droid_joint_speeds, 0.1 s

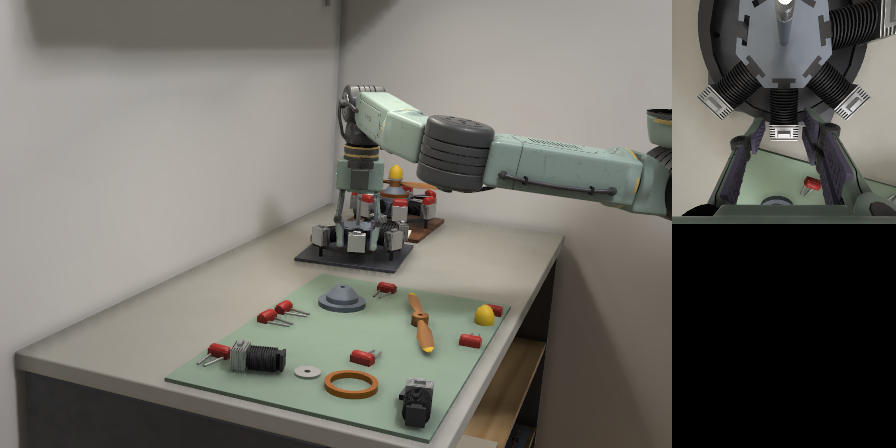R joints -39 96 86 93 83 94 16, 763 -76 60, 0 -1 -100, -94 -33 1, 48. Torso joints 617. Base. Camera 260 1296 442, 36 -90 -24, -92 -38 5

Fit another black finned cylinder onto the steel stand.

[-0.02, 0.13, -0.12, -0.04, -0.13, 0.12, 0.03, 0.60, 0.000, 0.000, 0.000, 0.00]
